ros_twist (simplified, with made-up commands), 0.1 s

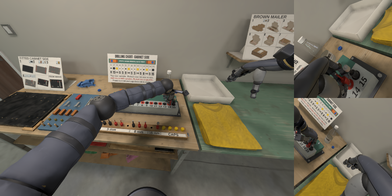R 477 -398 339, 0 0 -100, 98 17 0, 96, tips 15 -12 123, 21 106 124, 4 106 125, -13 107 122, -28 104 102. L 638 -161 102, 2 -1 -100, -89 46 -2, 3, tips 13 -37 123, 25 -60 126, 4 -50 124, -13 -50 122, -28 -52 110. Base. Camera 130 1 580, 75 0 -66, -1 -100 0

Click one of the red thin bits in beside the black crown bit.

right_twist: {linear: {x: 0.000, y: 0.000, z: 0.000}, angular: {x: 0.00, y: 0.00, z: 0.00}}
right_gripper: {position: 0.096}
right_thumb: {thumb_x: 0.000, thumb_y: 0.000, thumb_z: 0.000}
right_index: {index_x: 0.000, index_y: 0.000, index_z: 0.000}
right_middle: {middle_x: 0.000, middle_y: 0.000, middle_z: 0.000}
right_ring: {ring_x: 0.000, ring_y: 0.000, ring_z: 0.000}
right_little: {little_x: 0.000, little_y: 0.000, little_z: 0.000}
left_twist: {linear: {x: 0.000, y: 0.008, z: -0.028}, angular: {x: 0.00, y: 0.00, z: 0.00}}
left_gripper: {position: 0.000}
left_thumb: {thumb_x: -0.006, thumb_y: -0.020, thumb_z: -0.012}
left_index: {index_x: 0.006, index_y: -0.028, index_z: 0.020}
left_middle: {middle_x: -0.001, middle_y: 0.010, middle_z: -0.019}
left_ring: {ring_x: 0.000, ring_y: 0.000, ring_z: 0.000}
left_little: {little_x: 0.000, little_y: 0.000, little_z: 0.000}
cmd_vel: {linear: {x: 0.000, y: 0.000}, angular: {z: 0.00}}
